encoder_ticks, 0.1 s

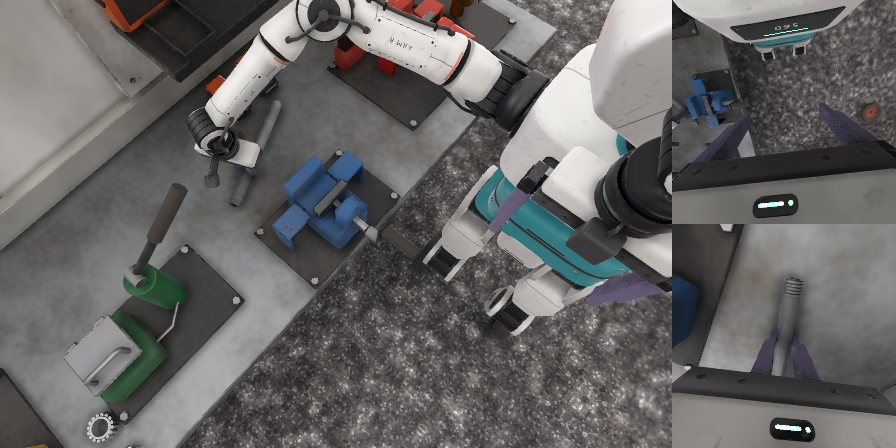R joints -46 124 -3 72 -50 62 -40, 373 -617 17, -18 -8 -98, 41 -91 0, 26. L joints 156 3 -106 72 -25 102 -113, 305 -28 436, 0 0 -100, 0 100 0, 128. Torso joints 390. Camera 570 -111 944, -23 -25 -94, -67 74 -3
1519,3461,2017,2870,1474,2749,1594,26,3820,2078,840,2871,1769,3207,762,128,390

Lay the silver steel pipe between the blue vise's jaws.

1570,3479,1991,2876,1486,2780,1588,0,3821,2079,840,2872,1769,3206,762,128,390
